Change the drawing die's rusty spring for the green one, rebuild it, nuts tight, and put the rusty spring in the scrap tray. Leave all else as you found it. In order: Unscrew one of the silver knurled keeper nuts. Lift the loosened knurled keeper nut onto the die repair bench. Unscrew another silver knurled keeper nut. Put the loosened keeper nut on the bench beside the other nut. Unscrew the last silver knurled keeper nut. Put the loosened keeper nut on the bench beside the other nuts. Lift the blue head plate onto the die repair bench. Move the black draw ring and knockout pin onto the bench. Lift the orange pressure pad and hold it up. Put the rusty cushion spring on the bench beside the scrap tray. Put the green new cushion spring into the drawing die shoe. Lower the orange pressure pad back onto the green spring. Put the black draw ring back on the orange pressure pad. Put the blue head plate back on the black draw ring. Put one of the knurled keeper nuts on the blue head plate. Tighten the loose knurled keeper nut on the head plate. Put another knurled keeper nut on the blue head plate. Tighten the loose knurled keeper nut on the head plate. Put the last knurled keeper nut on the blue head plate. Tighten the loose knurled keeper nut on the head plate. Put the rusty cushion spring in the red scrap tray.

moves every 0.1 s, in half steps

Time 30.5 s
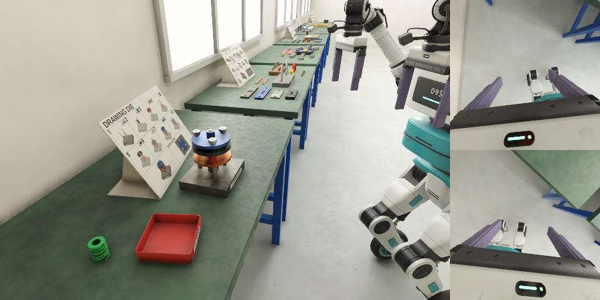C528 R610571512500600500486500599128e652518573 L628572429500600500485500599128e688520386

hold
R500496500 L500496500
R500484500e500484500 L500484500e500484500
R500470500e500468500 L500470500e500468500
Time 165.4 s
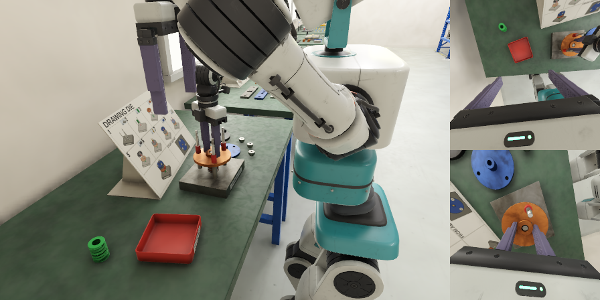C528 R483610458500600500563500423044e522536522 L473539384500600500529500596128e501501321

hold
R500490500
R501478501
R500460500
R500444500
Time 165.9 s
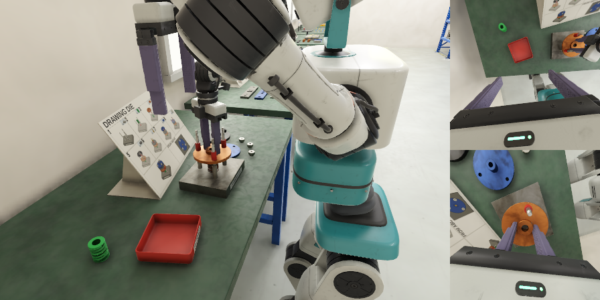C528 R483606458500600500563499422044e523535522 L473539384500600500529500596128e501501321

R500438500
R500430500
R500432500
R500436500
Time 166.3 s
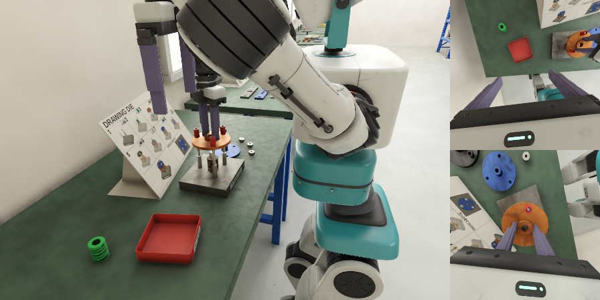C528 R483594458500600500563500423044e524529522 L473539384500600500529500596128e501501321

R500442500
R500444500
R499454499
R500466500
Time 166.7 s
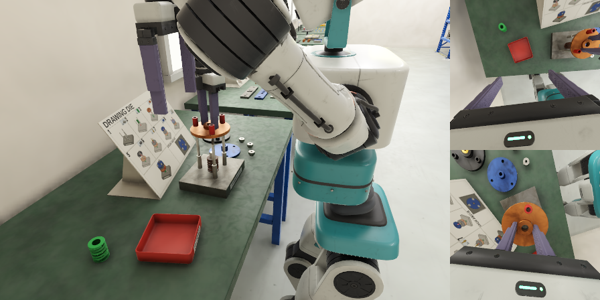C528 R483584458500600500563500423044e524525521 L473539384500600500529500596128e501501321

R500478500
hold
hold
hold
R509492513 L504500516500500500460
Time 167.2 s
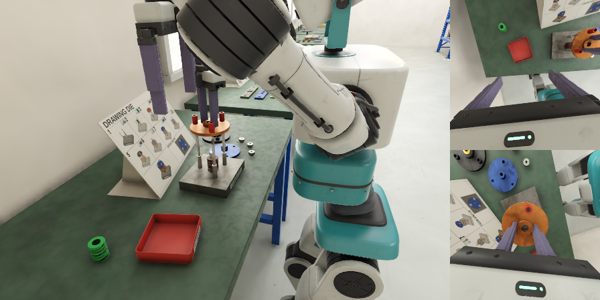C528 R483583458500600500563500423044e524524520 L473539384500600500529500596128e501501321

R519492529 L507500537500500500460
R530492549e537500542 L511502564500500500460
R539494565e552500553 L513504581500502500500e490472559
R548494581e567506563 L514506594501502501460e489472570
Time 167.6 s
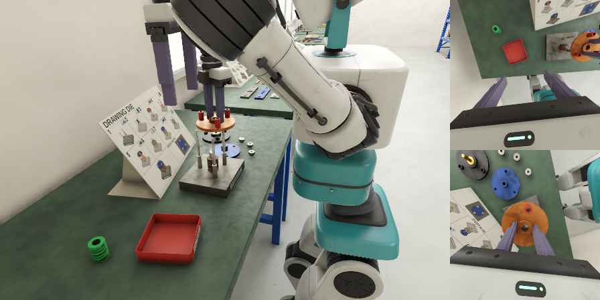C528 R488583468500600500563500423044e532525529 L475540397501600500529500596091e499496330

R555492591e579512566 L515508598501502501462e486476576
R558490594e587516564 L517514600e486482579
R558492594e592518557 L515520598500502500500e489488582
R558492594e595520548 L514524597501504501500e489494582
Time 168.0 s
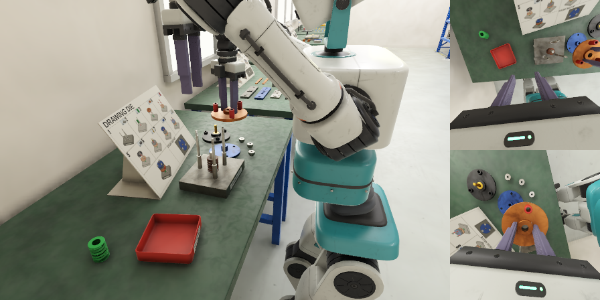C528 R499583486499600499563500423044e551529544 L477542416500600499530501595053e496492348

R556492595e596522541 L513530595e490498580
R556492595e598524534 L514538591503502500500e492504579
R555492591e594526524 L514546588501502499500e492510576
R548492581e583524515 L513556581501502501500e491516572
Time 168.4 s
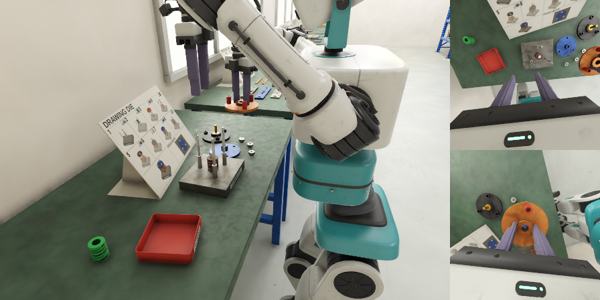C528 R513583510500600499563500423044e572535552 L480551440501600499532501595053e494493367

R540492566e566520509 L509566574501504501500e492522565
R528492548e547514503 L508576564e490528556
R517492530 L507582551503502500500e486530546
R508492514 L506588538e485530533
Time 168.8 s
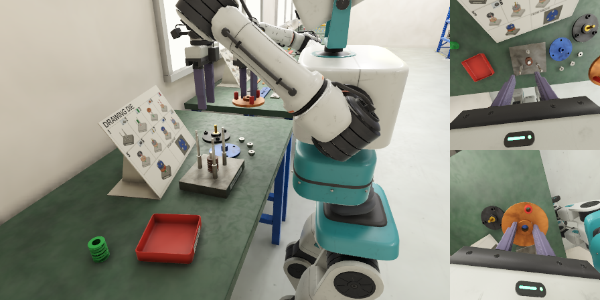C528 R519583522500600499563500423044e584538553 L482567454500600499534501594053e491499380

R503492503 L503590524501502501500e484532526
L502576514e485528517
L503556506e488520508
L501532501e493510501
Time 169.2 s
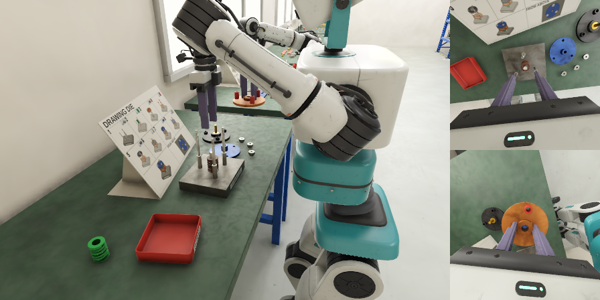C528 R520583522500600500563500423044e584538553 L483584458500600499535501594053e488505385

L501518499e497506500
L499506499e499502499
Le499500499
hold
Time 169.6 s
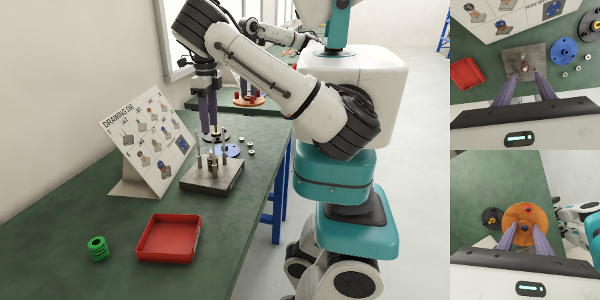C528 R520583522500600500563500423044e584538553 L483587458500600500535501594053e488505385

hold
hold
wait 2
L502498496
R500490497
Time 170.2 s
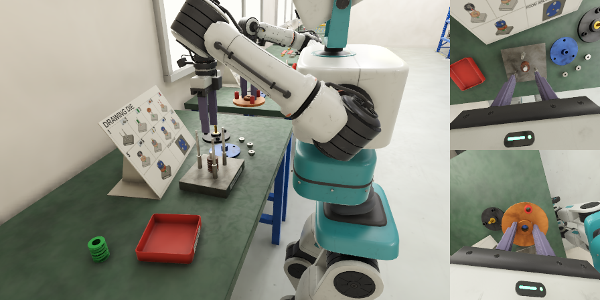C528 R520583522500600500563500423044e584538553 L483586458500600500535500594053e488505384

hold
hold
hold
R501492499 L501518499
L501538499
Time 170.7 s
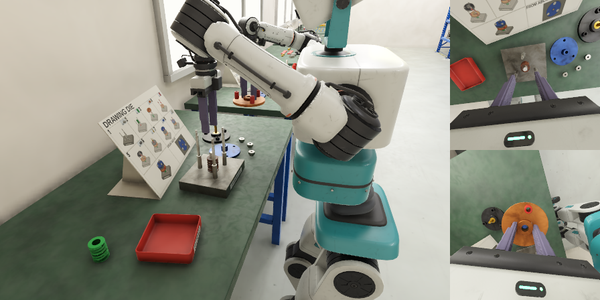C528 R520583522500600500563500423044e584538553 L483588458500600500535500594053e488506384

L501560499
L500576500e488528511
L500584500e490530515
L501582499e488534514
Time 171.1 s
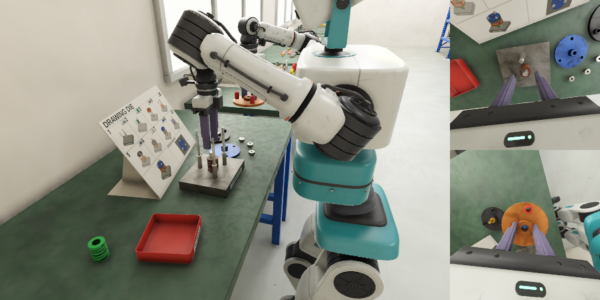C528 R520583522500600500563500423044e584538553 L483601458500600499535501594053e485512387

L501574499e488534514
L501564499e491528511
L501546499501502499500e494520508
L501528499501502499460
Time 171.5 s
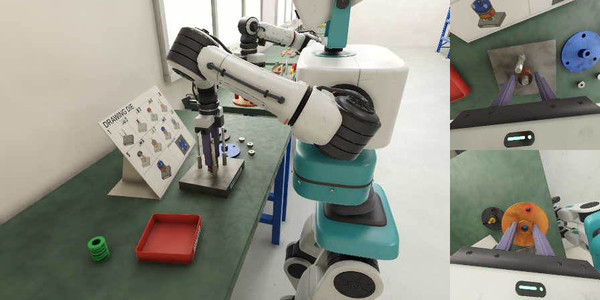C528 R520583522500600500563500423044e584538553 L483618458500600500536500593053e483518390

L500512500501500501460
L500504500501500501460
L499500499500500500500
L500498497500498500460
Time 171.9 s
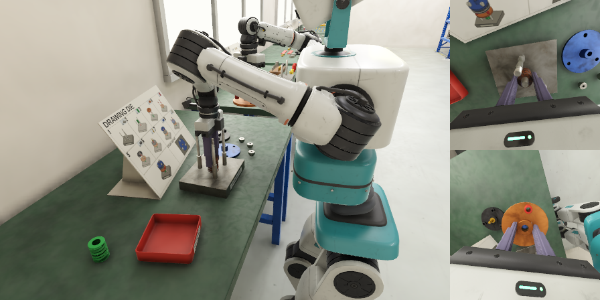C528 R520583522500600500563500423044e584538553 L483619458500600500536500593039e483519390

hold
L500498500500500500500
hold
hold
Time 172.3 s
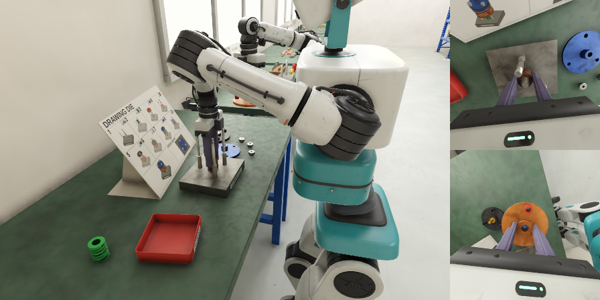C528 R520583522500600500563500423044e584538553 L483619458500600500535500594039e483519390

hold
L501488499
L501474499
L501454499
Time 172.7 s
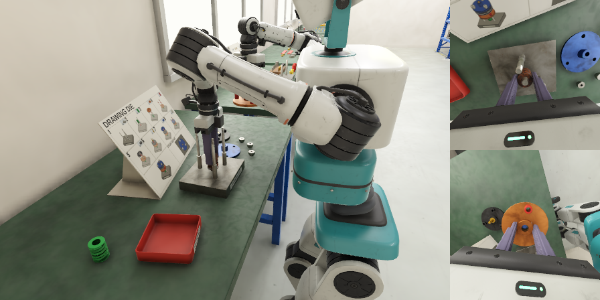C528 R520583522500600500563500423044e584538553 L483616458500600500535500594039e483518390

L501438499
L499424499
L499416499e516462488
L501412499e519460488
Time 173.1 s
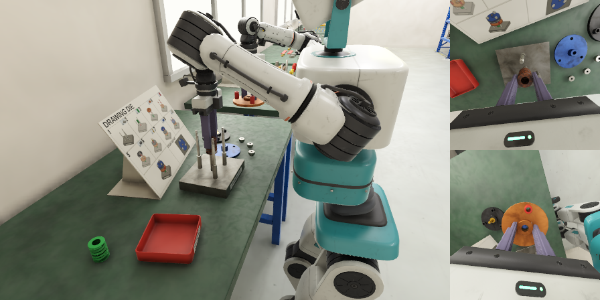C528 R520583522500600500563500423044e584538553 L483599458500600500535500594039e485511386

L503412500e517464489
L501420499
L500430500
L500446500
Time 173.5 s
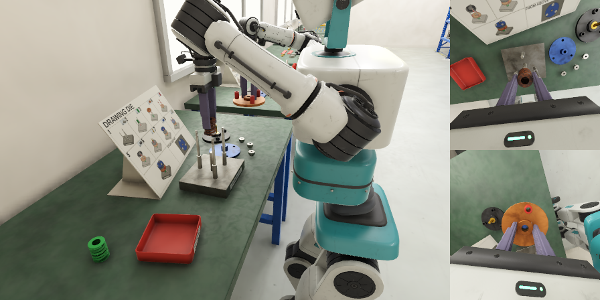C528 R520583522500600500563500423044e584538553 L483582458500600500535500594039e488505384

L501464499
L501482499
hold
hold
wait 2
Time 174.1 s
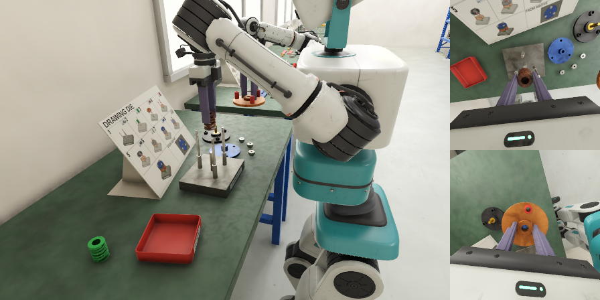C528 R520583522500600500563500423044e584538553 L483579458500600500535500594039e489503384

L503498480
L506498459e498484463
L508498432e496480438
L513498411e494482418
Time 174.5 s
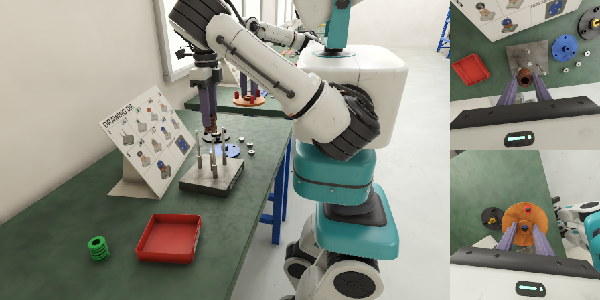C528 R520583522500600499563500423044e584538553 L484579450500600500535500594039e489501375

L513498400e497486407
L515500396e502490402
L516512394e503498404
L515526399e503508410
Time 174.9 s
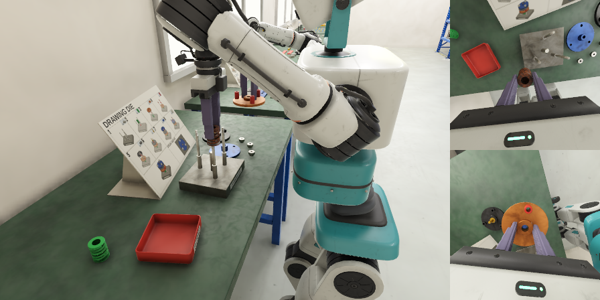C528 R520583522500600499563500423044e584538553 L487580428500600501535499594039e489499354

L513546408e501518422
L511564418e498526436
L509580434e491530456
L507590449e485534475
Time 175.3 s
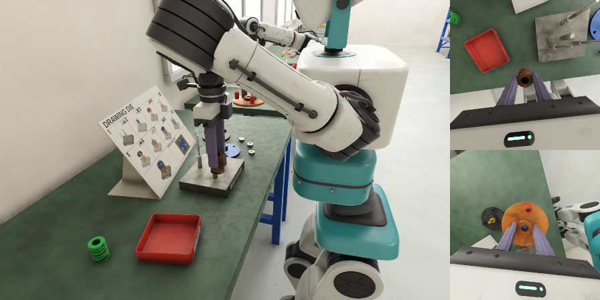C528 R520583522500600500563500423044e584538553 L490594411500600500535500594039e488504339

L505596465e479536492
L504598475e476538506
L503594483e473540515
L502584490e468558513
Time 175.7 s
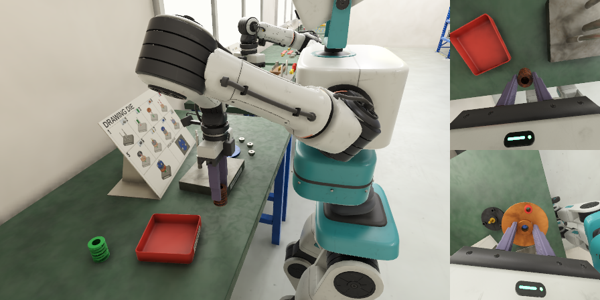C528 R520583522500600500563500423044e584538553 L490616405500600500535500594039e483512339

L502564496e474550511
L500542497e484532507
L501522499e491522503
L501512499e494520497
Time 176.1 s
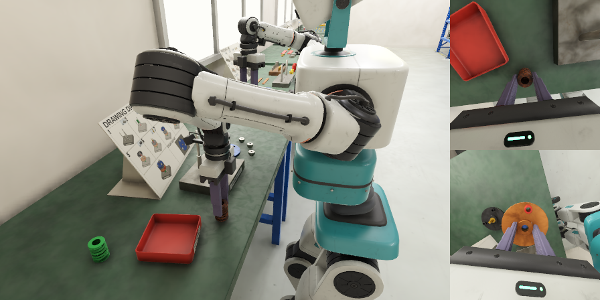C528 R520583522500600500563500423044e584538553 L491627404500600500535500594039e479521340

L500508500e494520497
L500506500500500500515e495520494
L500504500
hold
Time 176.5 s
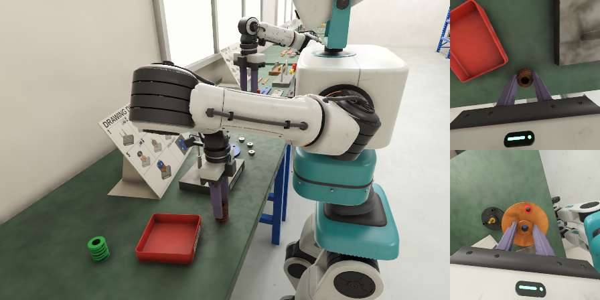C528 R520583522500600500563500423044e584538553 L491628404500600500535500594039e478525340

hold
hold
hold
hold
hold
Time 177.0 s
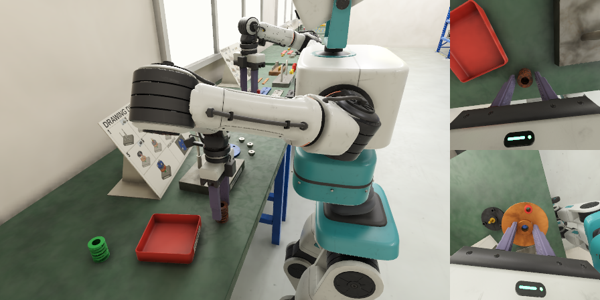C528 R520583522500600500563500423044e584538553 L490628404500600500535500594054e478525340

L501482499
L501464499
L500456497
L495456494
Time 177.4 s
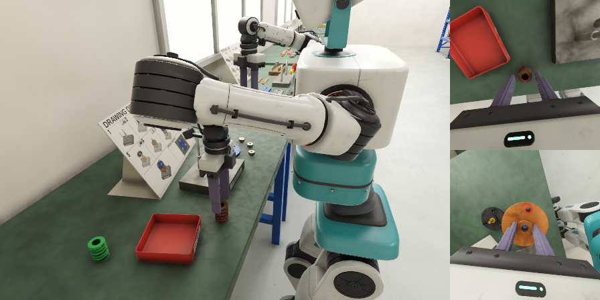C528 R520583522500600500563500423044e584538553 L491622404500600500535500594054e479522337

L472464488
L448474480
L426482471
L411488463e514506465
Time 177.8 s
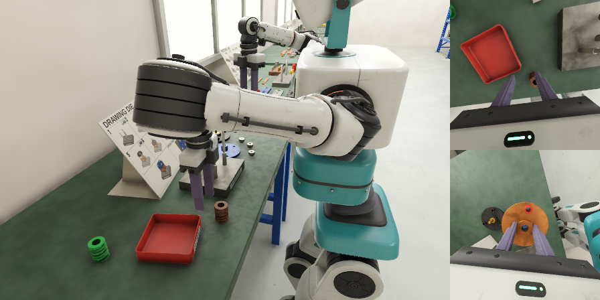C528 R520583522500600500563500423044e584538553 L478615399501600500535500594054e482522330

L405494460
L404496462
L402498460
L402498460
